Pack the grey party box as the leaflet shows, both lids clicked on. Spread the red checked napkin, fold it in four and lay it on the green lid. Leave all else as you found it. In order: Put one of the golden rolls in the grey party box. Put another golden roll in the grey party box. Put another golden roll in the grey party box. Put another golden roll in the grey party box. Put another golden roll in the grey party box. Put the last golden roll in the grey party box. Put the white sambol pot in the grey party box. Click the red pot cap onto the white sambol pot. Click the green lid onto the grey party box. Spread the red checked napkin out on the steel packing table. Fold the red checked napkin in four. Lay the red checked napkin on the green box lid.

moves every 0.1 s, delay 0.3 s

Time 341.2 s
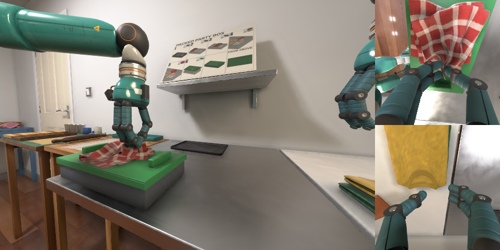C504 R586501306497600501405497530043t500470646i512529647m488529647e623450240 L467515325499600498536502593000t500521644i512503644m488505644e394455310 E524504

L497496501498500496500
L494491502496500491500
L490485503494500486500
L486482503492500482500
L483479505491500479500
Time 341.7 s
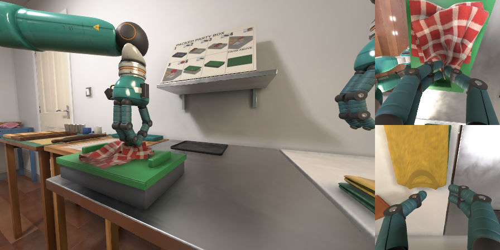C504 R586501306497600501405497530043t500470646i512529647m488529647e623450240 L466514325501600496536503593000t500521644i512503644m488505644e393454309 E524504

L480478507490500479500
L478479509491500479500
L476481510491500479500
L474485511491501480500t500492497
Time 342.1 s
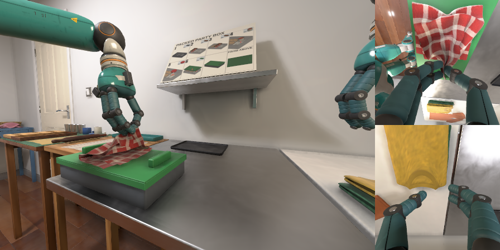C504 R586501306497600501405497530043t500470646i512529647m488529647e623450240 L461506326526596486537504593000t500521644i512503644m488505644e382450295 E524504

L472488512492501480500
L472491512492500481500
L472494512493500483500
L477496510494500486500
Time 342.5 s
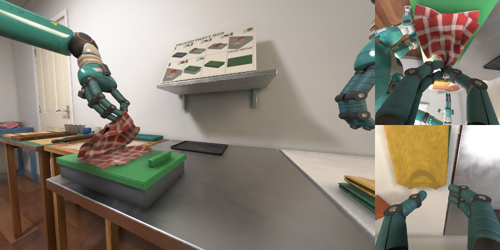C504 R586501306497600501405497530043t500470646i512529647m488529647e623450240 L452498330553581474538505592000t500521644i512503644m488505644e377447285 E524504

L483497508495500489500
L491498504
hold
hold
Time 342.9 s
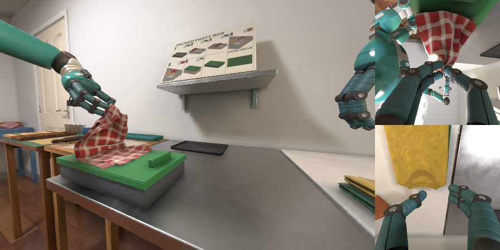C504 R586501306497600501405497530043t500470646i512529647m488529647e623450240 L441494335572561467539504592000t500521644i512503644m488505644e376447284 E524504

hold
hold
L493504503
L487508506
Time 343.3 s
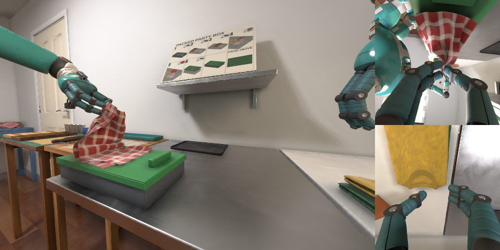C504 R586501306497600501405497530043t500470646i512529647m488529647e623450240 L438494336574557465539504592000t500521644i512503644m488505644e376448284 E524504

L484512507501500502500
L485515507502501505500
L492517503504501509500
L501518500506500513500
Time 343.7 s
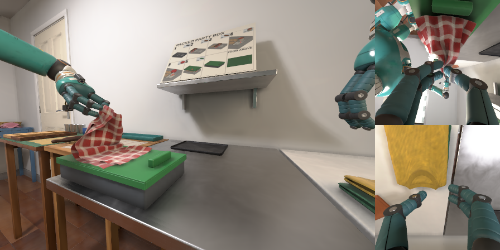C504 R586501306497600501405497530043t500470646i512529647m488529647e623450240 L435496337574558465539504592000t500521644i512503644m488505644e376448285 E524504

L511516496508499517500
L519513492508500519500e497499494
L524509490508500519500
L527507489508500518500
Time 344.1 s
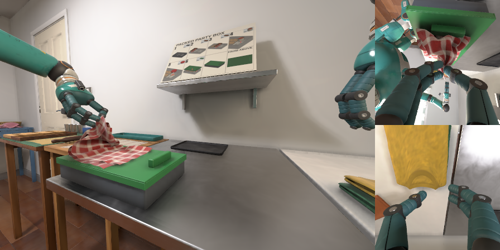C504 R586501306497600501405497530043t500470646i512529647m488529647e623450240 L432504338564570469539504592000t500521644i512503644m488505644e377448285 E524504

L528508488508500518500
L529507488508500518500
L528508489507500517500
L525509490507499515500
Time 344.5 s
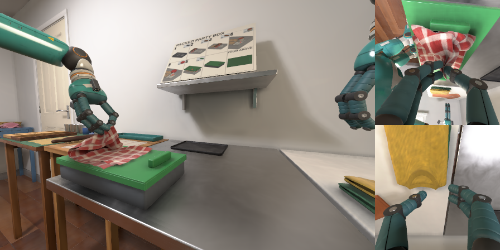C504 R586501306497600501405497530043t500470646i512529647m488529647e623450240 L442508334542588479538504592000t500521644i512503644m488505644e376448284 E524504

L521511491506499513500
L518512492505500512500
L516513494504500510500
L515514495504500509500
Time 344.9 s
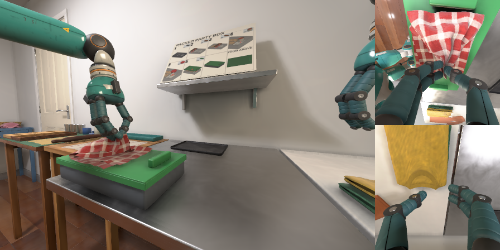C504 R586501306497600501405497530043t500470646i512529647m488529647e623450240 L453512330519598489537503593000t500521644i512503644m488505644e380449292 E524504

L513513495504500508500
L510512496503500507500
L506507498502500504500
hold
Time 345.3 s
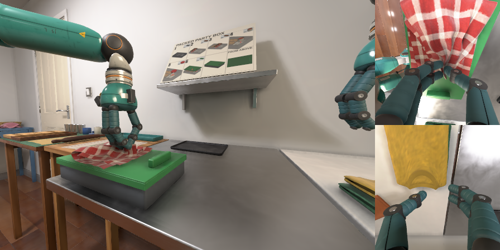C504 R586501306497600501405497530043t500470646i512529647m488529647e623450240 L460518327504600495537503593000t500521644i512503644m488505644e386453302 E524504

hold
hold
hold
hold
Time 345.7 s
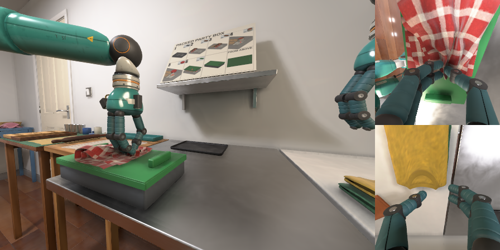C504 R586501306497600501405497530043t500470646i512529647m488529647e623450240 L462520327499600498537502593000t500521644i512503644m488505644e390455307 E524504

L500502500
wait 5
L499501500t500495498i500501499m500500499
L499503500t500506501i500482503m500481503
Lt500519502i500464504m500462504
L500501499t500524502i500459502m500458502
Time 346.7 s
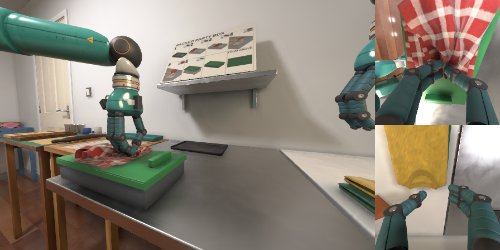C504 R586501306497600501405497530043t500470646i512529647m488529647e623450240 L462521327500600498537502593000t500521644i512503644m488505644e390456307 E524504

Lt500522501i500464500m500466500
L499501498t500515500i500468497m500471498
Lt500512499i500476496m500480497
Li500493499m500494499
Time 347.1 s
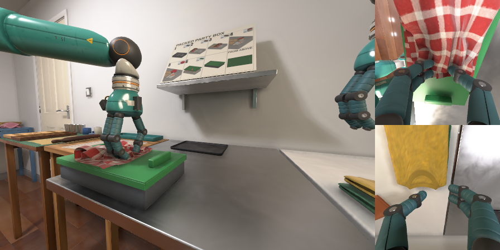C504 R586501306497600501405497530043t500470646i512529647m488529647e623450240 L462521326500600498537502593039t500534645i512479647m488478647e390456307 E524504

L500501500t500503500i500503501m500502501
L500501499t500492500i500511502m500509501
Lt500495501i500505502m500504501
L499500499t500495501i500503501
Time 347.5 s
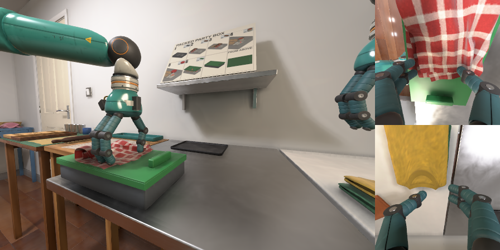C504 R586501306497600501405497530043t500470646i512529647m488529647e623450240 L461521326500600498537502593082t500549645i512448644m488451645e390456307 E524504

L499500498t500491500i500505500m500505500
Lt500486499i500510499m500509499
Lt500485498i500511499m500511499
L500501499t500490499i500509500m500509500
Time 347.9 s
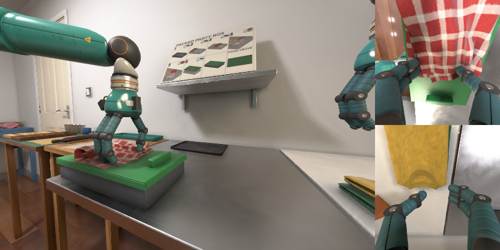C504 R586501306497600501405497530043t500470646i512529647m488529647e623450240 L461521326500600498537502593073t500546645i512456647m488457646e390455306 E524504

Lt500494500i500506500m500507500
L499499499i500505500
L499495499
L499490500m500502500
